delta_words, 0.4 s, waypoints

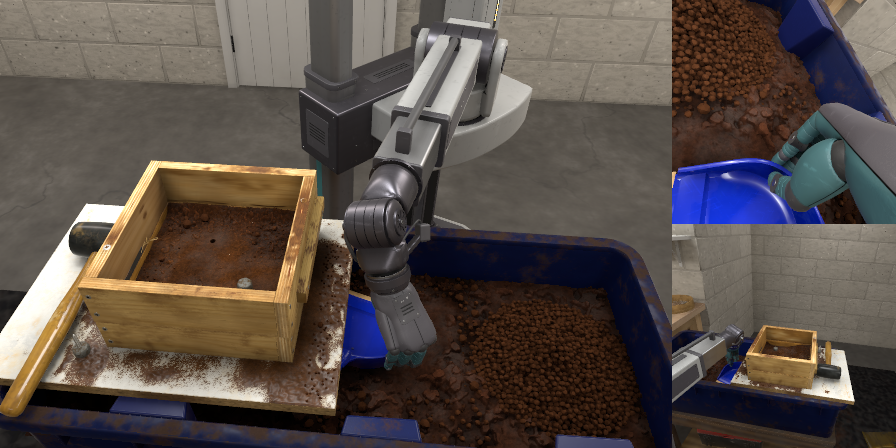R 103 738 508, -9 99 15, 52 17 -84, 3, tips 15 36 122, 21 53 121, 4 55 123, -12 51 120, -28 61 108. Camera 781, -1 68 73, 100 1 0

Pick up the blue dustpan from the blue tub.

R right 63 up 1 near 29 cw 8 close 3t502519493i499492497m500494497r501496499l501496500
